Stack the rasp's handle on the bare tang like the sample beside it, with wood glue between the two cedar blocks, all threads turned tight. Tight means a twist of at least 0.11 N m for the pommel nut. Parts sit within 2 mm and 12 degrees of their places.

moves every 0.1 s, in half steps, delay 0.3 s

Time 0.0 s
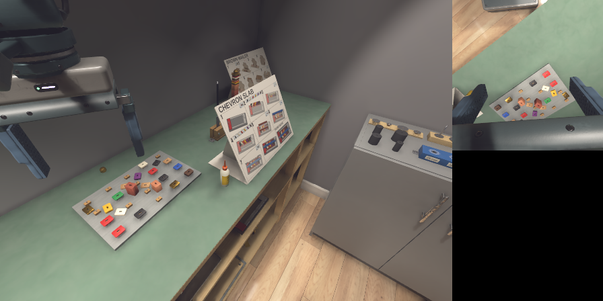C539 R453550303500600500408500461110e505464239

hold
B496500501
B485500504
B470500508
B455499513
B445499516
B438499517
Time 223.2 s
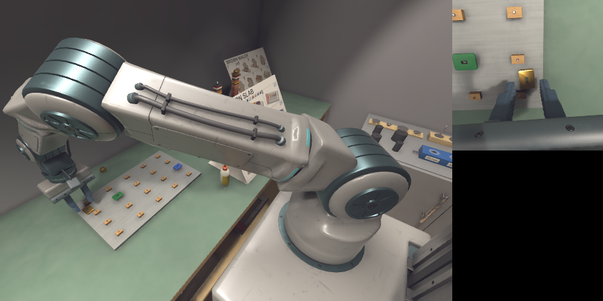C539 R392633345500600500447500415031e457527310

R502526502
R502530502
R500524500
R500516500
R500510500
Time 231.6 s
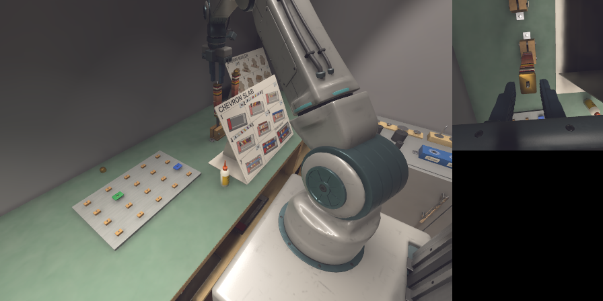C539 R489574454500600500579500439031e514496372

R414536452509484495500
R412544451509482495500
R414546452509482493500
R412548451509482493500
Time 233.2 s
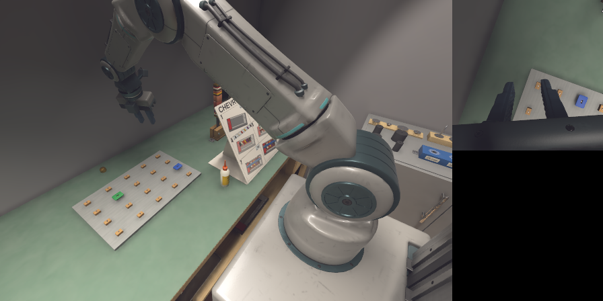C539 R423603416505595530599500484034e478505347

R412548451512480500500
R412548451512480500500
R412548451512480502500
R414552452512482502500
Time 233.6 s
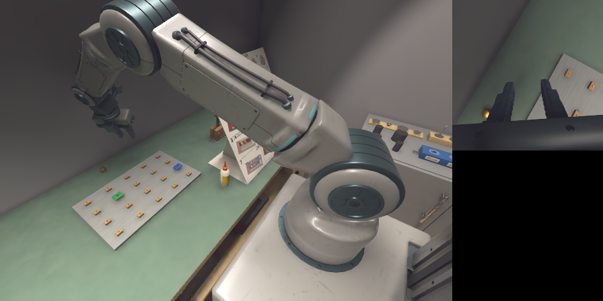C539 R402614405500592540600500501034e466518337

R425560457512484502500
R440566467510486501500
R464558481506490503500
R485542492
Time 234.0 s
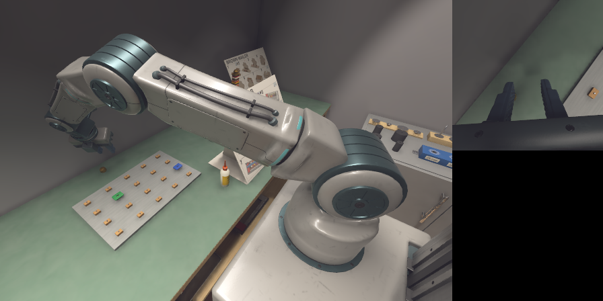C539 R387623396495588546599500512034e460529332

R496522497
hold
hold
hold
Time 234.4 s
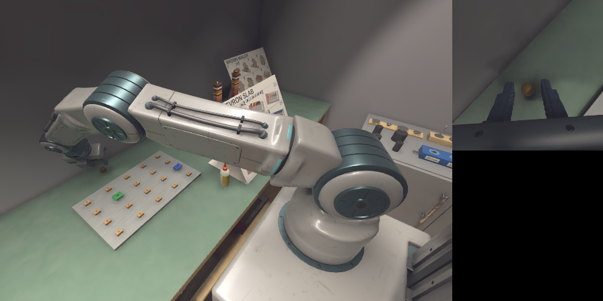C539 R381634392491587549598500518034e456543329

hold
R500512500
R498524500500498500500
R498530500
R500524502
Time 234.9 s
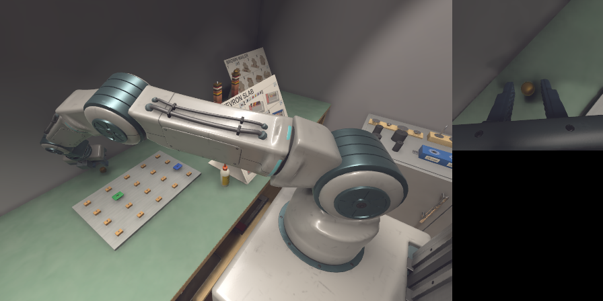C539 R381634392491587549598500518034e456543329

R502516500
R500510500
R500506500
hold
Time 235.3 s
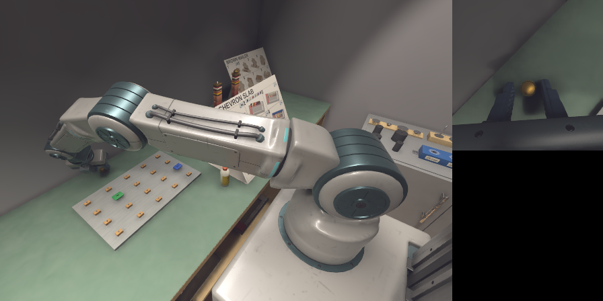C539 R380640392491587549598500519034e456547330

hold
R500498500500500500479
hold
hold
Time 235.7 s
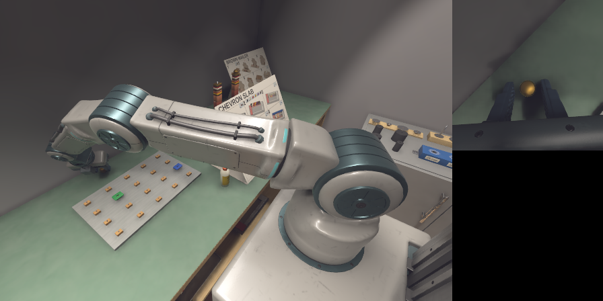C539 R380641392491587549598500519034e456548330

hold
hold
R500500500500500500490
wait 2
R502480500
R506458503
R521432511
R543422522e517410492
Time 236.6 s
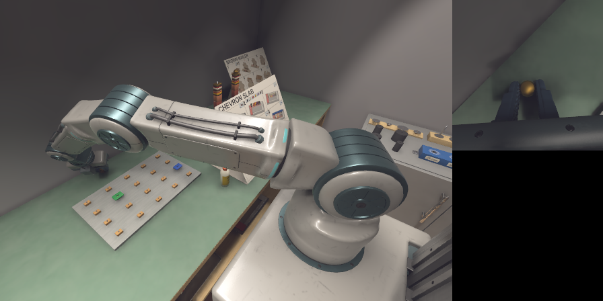C539 R380641392491587549598500519021e456547330

R566422536
R583430542
R592440547500502498500
R594446550
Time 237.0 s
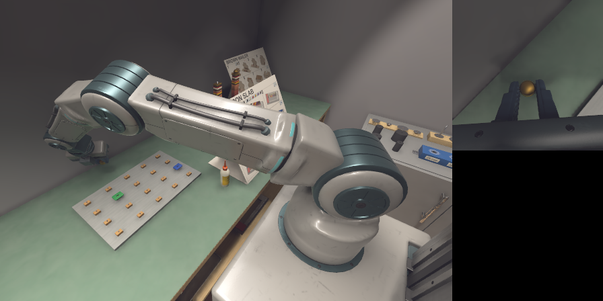C539 R384629395490587549598500519021e458535329

R594448550
R594448548
R596448550
R596450550
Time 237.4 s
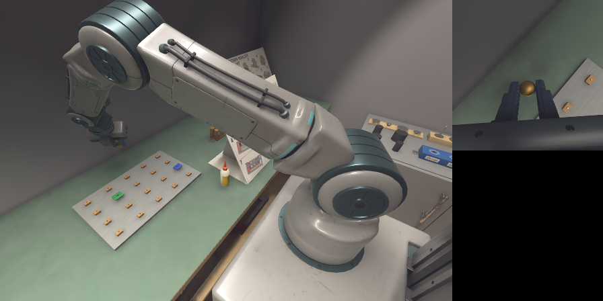C539 R402616404491587549598500518021e465516331

R594450550
R594448548
R594448548e560448521
R596448548e562452519
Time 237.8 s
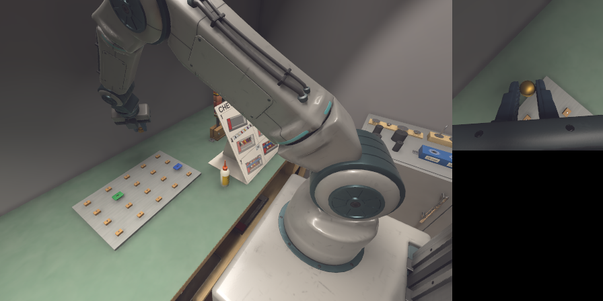C539 R421606414491587549598500518021e476501336

R596450548
R594450550
R594448550
R594448548
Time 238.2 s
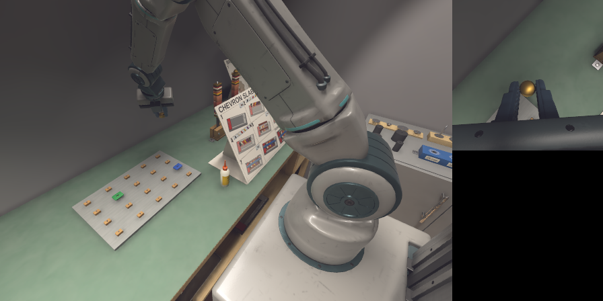C539 R443594425491587549598500519021e492488342

R594448548
R594450548
R594450550
R594450548
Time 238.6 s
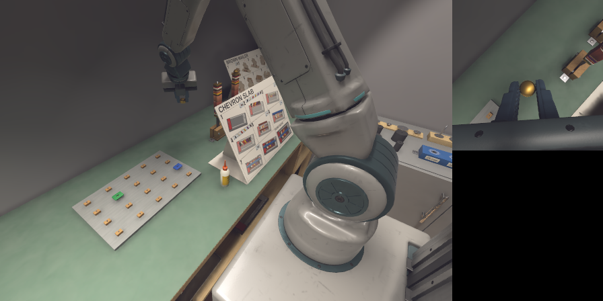C539 R459585434491587549598500519021e503482345

R587454545
R573464539
R551488525
R528506514
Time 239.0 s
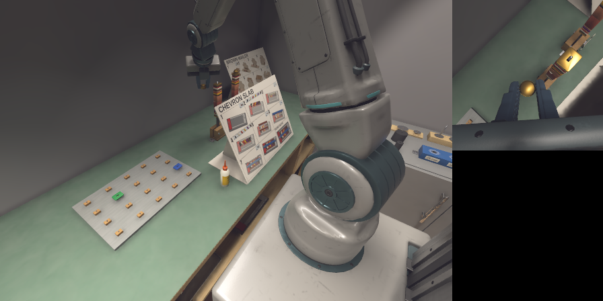C539 R481573445491587549598500519021e521476349

R511512506
hold
hold
hold
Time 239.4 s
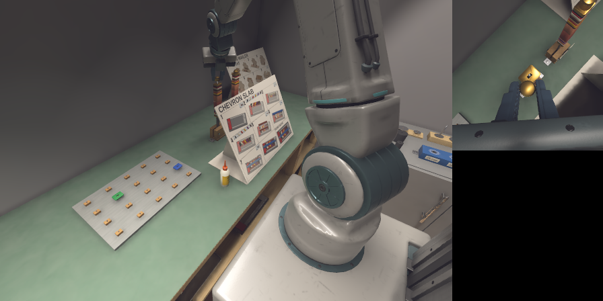C539 R490571450491587549598500519021e525476351

R496500512e491504507
R495500522
R494504525
R497508520
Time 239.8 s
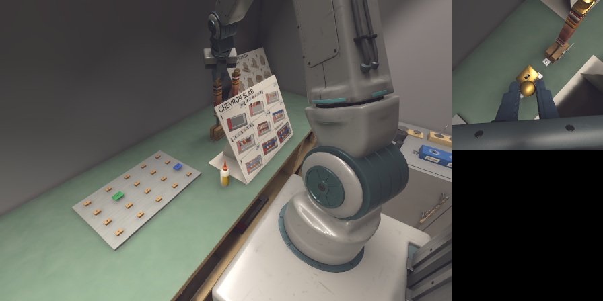C539 R490572450491587549598500519021e525476352

R499508510
R500510502e507506509
R500510500e507504507
R500510500
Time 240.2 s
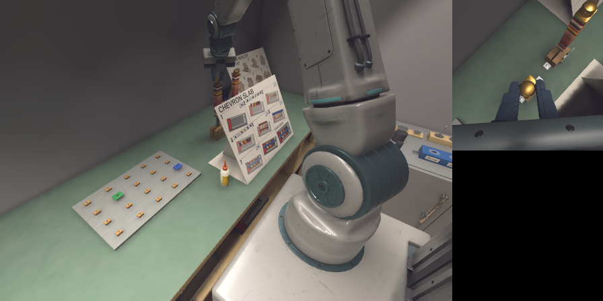C539 R489573455491587549598500519021e523478355

R498506500
hold
hold
R500504500500500500512
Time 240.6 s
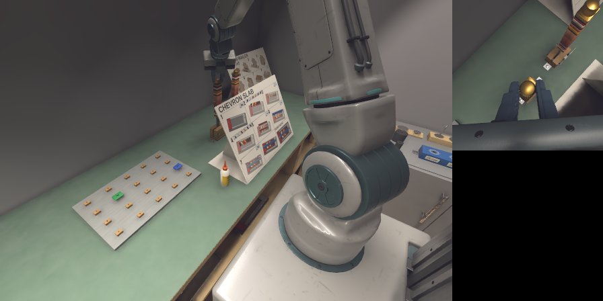C539 R489575455491587549598500518021e524479356

hold
hold
R500498500
R500498500496500499500
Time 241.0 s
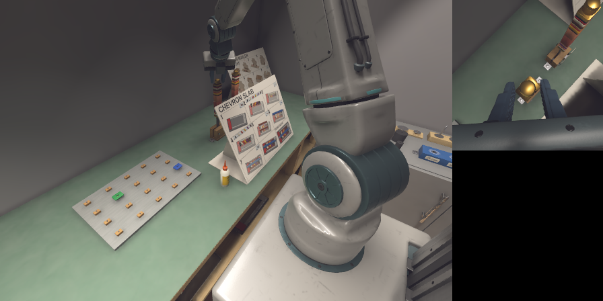C539 R489575455491587549598500518033e524479356

R500498500490500499500
R500500500480500497500
R500500500471500494500
R500500498465500493500
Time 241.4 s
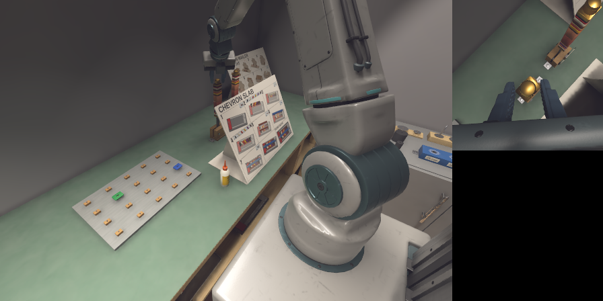C539 R489575455491587548598500519033e524479357

R500500498461500492500
R500502498460500494500
R498502500462500495500
R500502500469500494500
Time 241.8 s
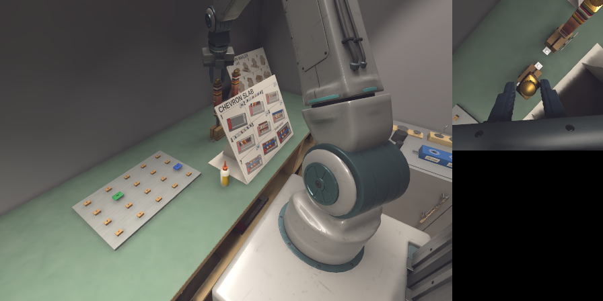C539 R489575455495596529598500518033e526483363

R500502498477500495500
R500502498484500498500
hold
hold
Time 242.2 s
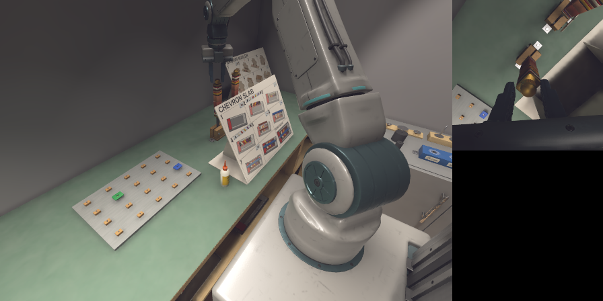C539 R489575454500600503598500519033e524494375

hold
R500500498
R502500498500500500481
hold
hold
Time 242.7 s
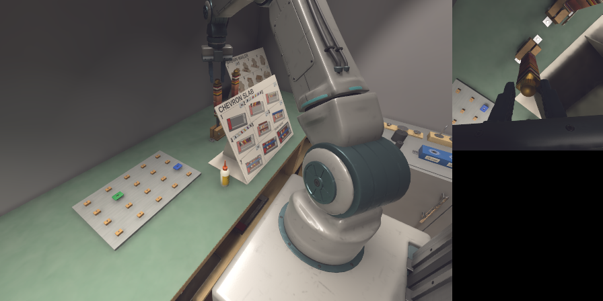C539 R489575454500600500598500519033e524496376

hold
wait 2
R500500500500544500490
R500500500500588500500
R500500500500612500500
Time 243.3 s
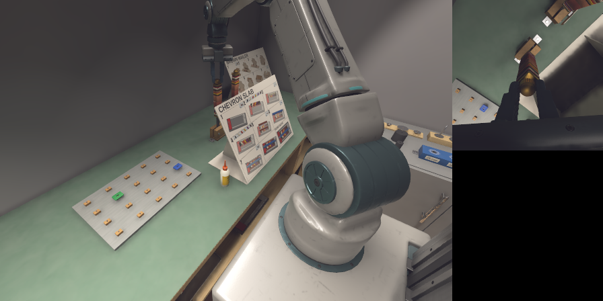C539 R490575454500600500598500519021e524496376

R500500500500612500500
R500500500500612500500
R500500498500612500500
R500498498500614500500
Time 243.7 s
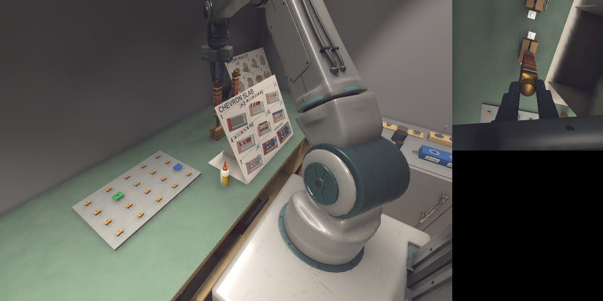C539 R489575454500600500592500461021e521496375

R500498498500614500500
R500498498500612500500e469504490
R500498498500608500500
R500498498500584500500
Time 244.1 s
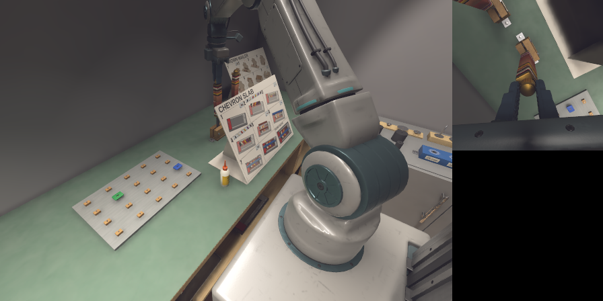C539 R489575454500600500527500404021e516496373

R500498498500556500500
R500498498500540500500
R500498498500536500500
R501498496500536500500
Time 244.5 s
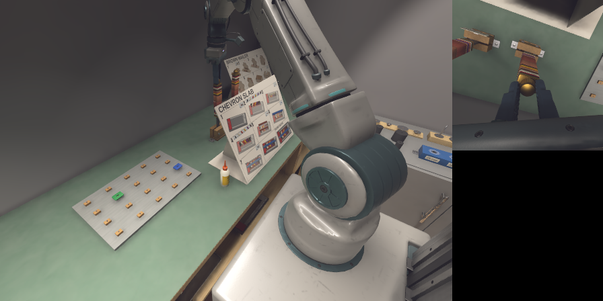C539 R489575454500600500468500405021e511497371

R501498496500542500500
R501498496500566500500
R501498496500592500500
R501498496500608500500
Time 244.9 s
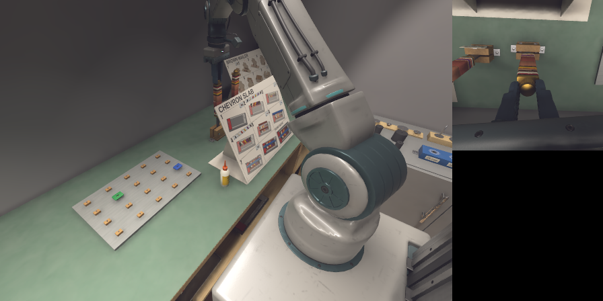C539 R489575454500600500447500415021e510497371

R501498496500608500500
R501498496500584500500
R501498496500556500500
R501498496500540500500
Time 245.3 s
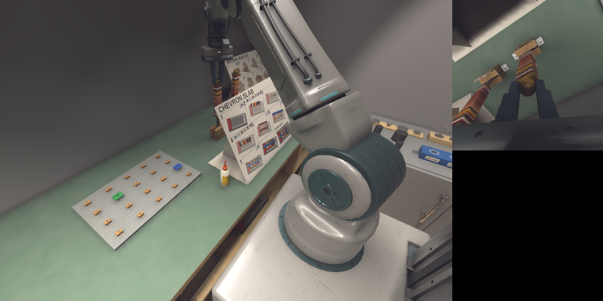C539 R489575455500600500404500473021e506498370

R499498496498538500500
R499498496498538500500
R499498496500542500500e486506496
R499498496500566502500
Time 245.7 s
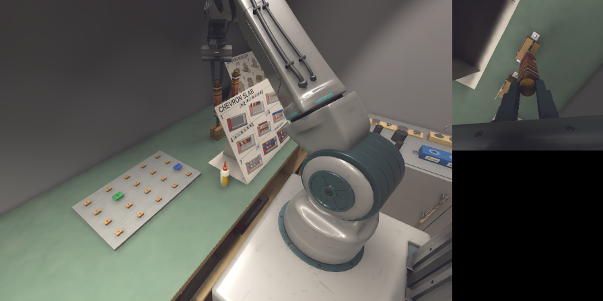C539 R490576455500600501400500505021e504499369

R499496496500592502500
R499496496500608502500
R499496496500606502500
R499496496500582500500
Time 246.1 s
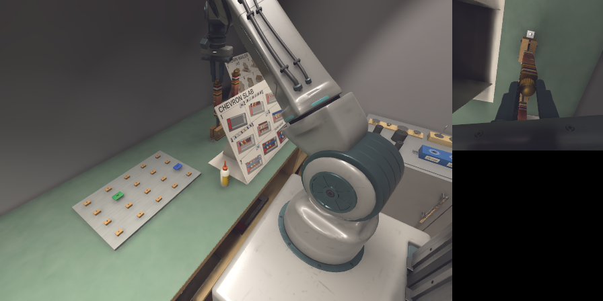C539 R490576455500600500414500551021e501501368

R499496496500556500500e484510496
R498496498500542502500
R498496498500538502500
R498496498500536500500
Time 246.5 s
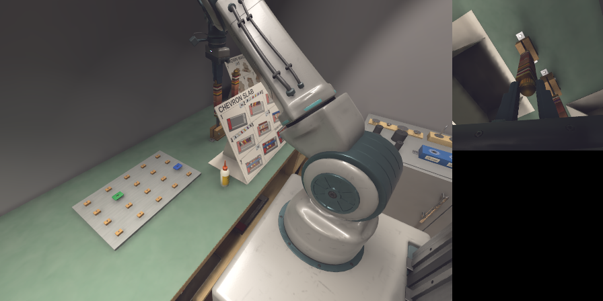C539 R490576454501600500454500589021e498503368

R498496498500540500500
R496496497500566500500
R496496497502594502500
R496496497502608502500
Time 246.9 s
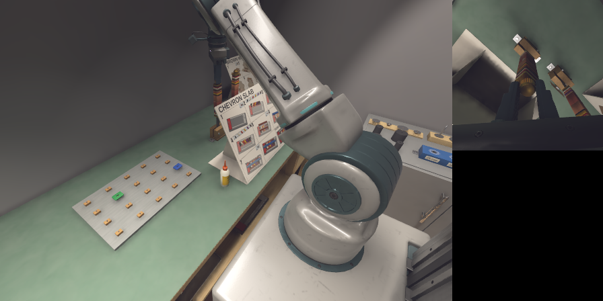C539 R490576454501600500480500598021e496504367

R496496497502606502500e478516497
R498496498500582500500
R498496498500556500500
R498496498500542500500
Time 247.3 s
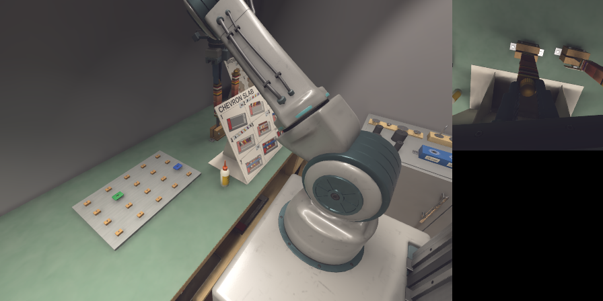C539 R490576454500600500543500590021e494506367

R498496498500538500500
R498496498500536500500
R498496498502542500500
R498496498502566502500
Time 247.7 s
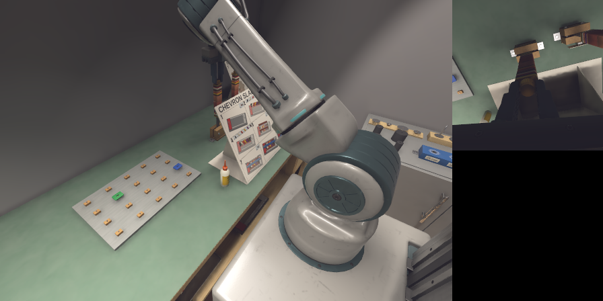C539 R490576454500600500576500565021e491509367

R498496498500586502500
R498496498500564500500
R498496498500528500500
hold
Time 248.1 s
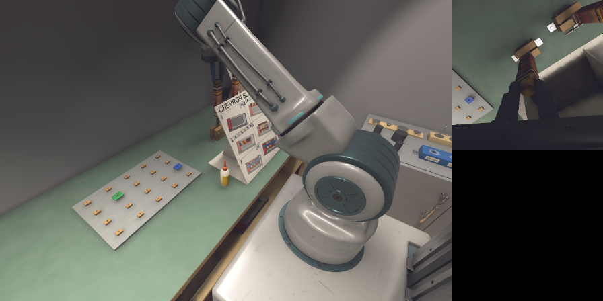C539 R490576454500600500597500524021e489511366

hold
R500500498500500500500
hold
hold
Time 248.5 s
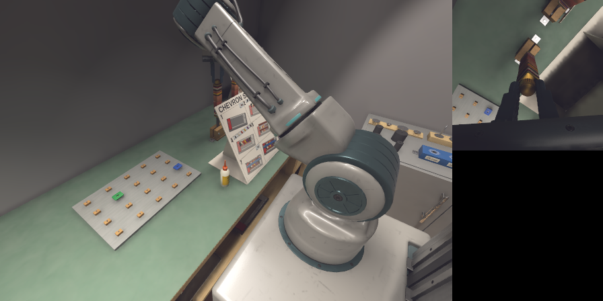C539 R490576454500600500599500511021e488511366

hold
R500500500500500500500
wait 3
R500500500500500500510
R500500500500500500507
hold
R500498498500470500500
R498498498500426500500
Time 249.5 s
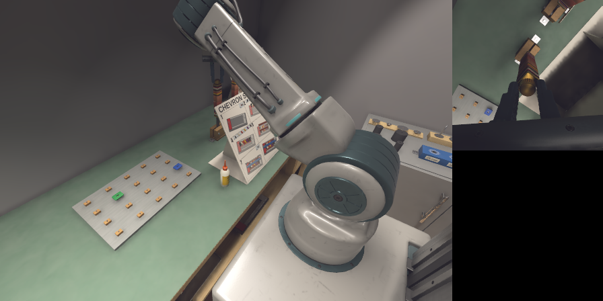C539 R490576454500600500599500510029e488511366

R498498500498396500500
R500498500498388500500
R502500500500386500500
R500498500500386500500e516484500
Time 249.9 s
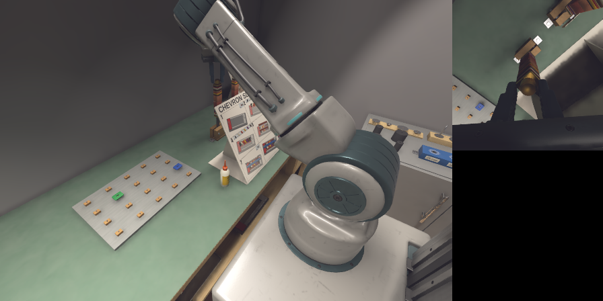C539 R489576454500600500591500542028e491509366

R502498500500388498500
R500500502500388498500
R500500500500386500500
R500500498498386500500
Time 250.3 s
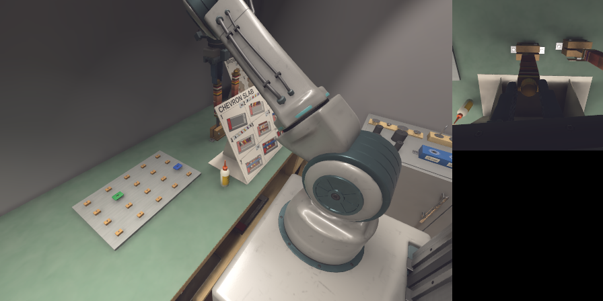C539 R489575454500600500542500591028e494506367

R500500500500386500500
R500500500500386500500
R500498500500386500500e518490504
R502500500500388498500
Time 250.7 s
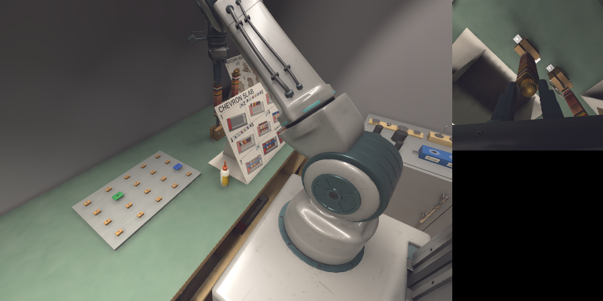C539 R489575454500600500456500590028e499502368

R500500500500388498500
R500500500498386500500
R502500500498386500500
R500500500500386500500
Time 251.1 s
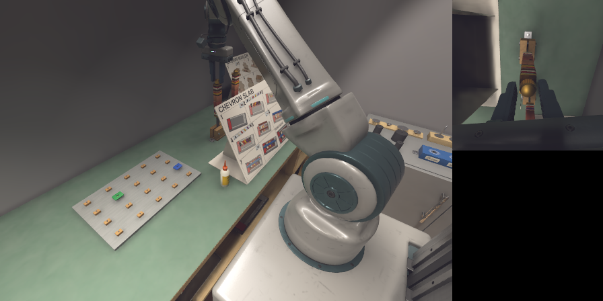C539 R489575454500600500408500540028e502500368

R500500500500388500500
R500500498500388498500
R500502500500386498500
R500500500500386500500
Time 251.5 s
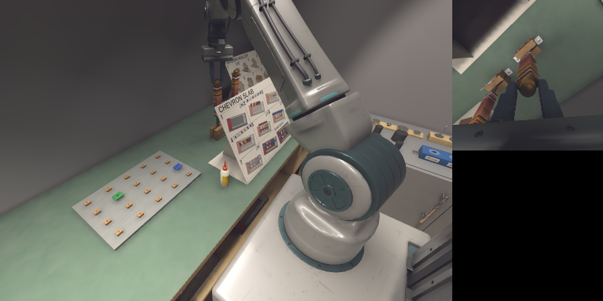C539 R489575454500600500408500462028e507498370

R500498500500386500500
R500498500500386500500e517496506
R500500500500386500500
R500502500500388498500
